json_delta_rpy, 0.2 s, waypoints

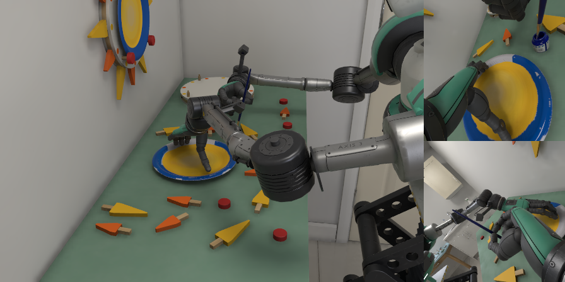R 467 -205 145, -61 78 -11, 78 62 8, 0, tips 18 38 106, 19 53 108, 7 45 62, -10 43 56, -22 42 51. L 586 -134 11, 0 0 -100, -58 82 0, 96, tips 14 36 107, 21 -130 107, 5 -130 109, -13 -131 105, -31 -125 83. Base. Camera 331 878 603, 18 -87 -46, -98 -19 -3

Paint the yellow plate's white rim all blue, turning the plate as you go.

{"right": {"position": {"x": -8.8, "y": 21.5, "z": -13.0}, "rotation": {"roll": -7.6, "pitch": -5.9, "yaw": 3.6}, "thumb": {"thumb_x": 1.9, "thumb_y": 21.0, "thumb_z": -11.4}, "index": {"index_x": 6.9, "index_y": -23.8, "index_z": -27.6}, "ring": {"ring_x": -0.1, "ring_y": 0.1, "ring_z": -0.1}, "little": {"little_x": 0.6, "little_y": 0.0, "little_z": 0.9}}, "left": {"position": {"x": 0.5, "y": -0.2, "z": 0.2}, "rotation": {"roll": 0.0, "pitch": 0.0, "yaw": -9.1}, "thumb": {"thumb_x": 0.8, "thumb_y": 1.2, "thumb_z": -1.0}, "index": {"index_x": -0.1, "index_y": 0.3, "index_z": -0.1}, "middle": {"middle_x": -0.5, "middle_y": -0.6, "middle_z": -0.4}, "ring": {"ring_x": 0.1, "ring_y": 0.3, "ring_z": 0.3}, "little": {"little_x": -0.3, "little_y": -0.2, "little_z": -0.3}}, "base": {"forward": -0.4, "left": 0.0, "turn_left": 0.0}}
